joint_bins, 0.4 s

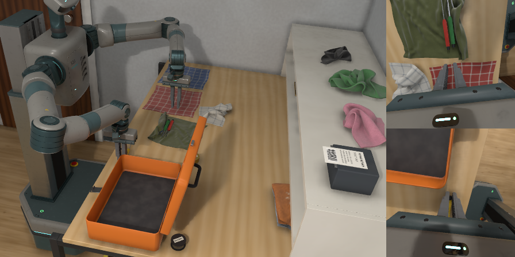R joints 101 61 -113 136 -96 77 -15, 422 -293 13, 0 1 -100, -100 0 0, 9. L joints 94 34 -94 111 92 -86 -14, 559 131 67, 0 -1 -100, -100 0 0, 17. Torso joints 585. Base. Camera 875 -1472 1068, -11 81 -57, 98 18 6

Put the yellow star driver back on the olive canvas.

131 128 130 128 132 130 128 0 128 128 128 128 128 128 128 34 128 128 128 128
